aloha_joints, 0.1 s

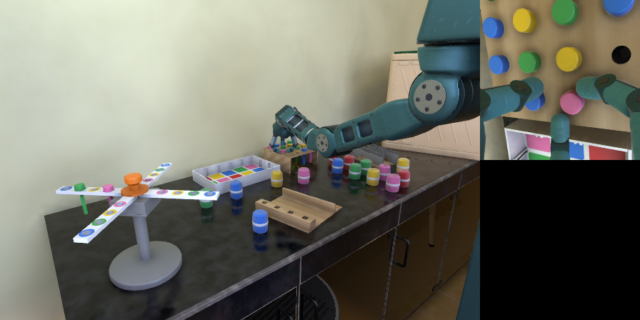R joints 1 56 48 -38 -44 -140, 798 -91 95, 43 -23 -87, -77 42 -49, 35, tips 0 -26 152, 22 13 152, -22 13 152. Torso joints 457. Base. Camera -291 598 475, 87 -39 -32, -42 -91 -4
[0.015, 0.984, 0.835, -0.668, -0.777, -2.446, 0.24, 0.000, -0.026, 0.152, 0.022, 0.013, 0.152, -0.022, 0.013, 0.152, 0.457, 0.000, 0.000, 0.000]

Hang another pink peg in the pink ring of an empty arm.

[0.015, 0.984, 0.828, -0.670, -0.774, -2.443, 0.16, 0.000, -0.018, 0.152, 0.016, 0.009, 0.152, -0.016, 0.009, 0.152, 0.457, 0.000, 0.000, 0.000]
